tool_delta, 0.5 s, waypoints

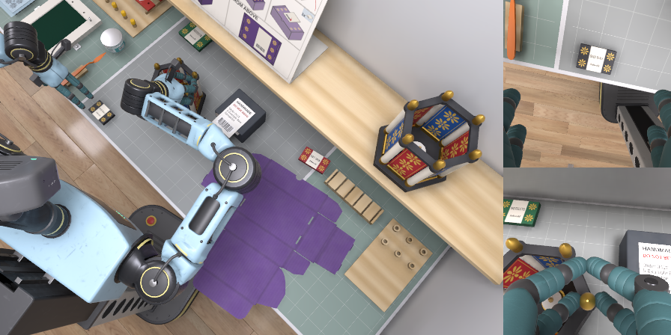R -178 969 523, 40 74 53, 80 0 -60, 0, tips 19 -7 130, 19 6 130, -19 14 131, -19 -13 131. L -521 964 511, 0 100 0, 85 0 -53, 112, tips 19 66 131, 19 -66 131, -19 -66 131, -19 66 131. Base. Camera 1154, 0 96 28, 100 0 0

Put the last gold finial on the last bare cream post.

R490501511501500499501t500503499i500496498m500494498r500506498 L500500500500500500500 B500500500
